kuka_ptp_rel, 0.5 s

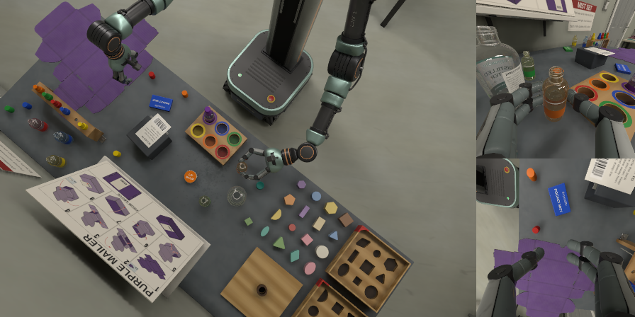R joints 50 -2 56 -1 -106 -10, 649 -220 181, 0 0 -100, 98 20 0, 34, tips 0 -26 146, 12 25 146, -12 25 146. L joints 19 22 52 104 -52 -9, 652 297 86, 73 -62 -28, -65 -76 0, 31, tips 0 24 144, 12 -24 146, -12 -24 146. Torso joints 843. Base. Camera 805 388 1303, -13 -10 -99, -63 78 0

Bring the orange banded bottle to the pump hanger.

R: PTP_REL {A1 0.16, A2 0.05, A3 -0.21, A4 0.04, A5 0.03, A6 -0.03}
R: GRIP(34.1)
L: PTP_REL {A1 -0.15, A2 -0.25, A3 14.97, A4 -19.98, A5 -10.98, A6 13.43}
L: GRIP(15.7)
